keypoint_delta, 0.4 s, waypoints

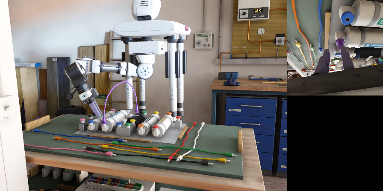R -215 303 1182, 45 89 0, -1 0 100, 26. Base. Camera 429, 0 18 98, 100 2 0

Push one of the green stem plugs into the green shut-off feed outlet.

R581486464393527501403526500 B500500500
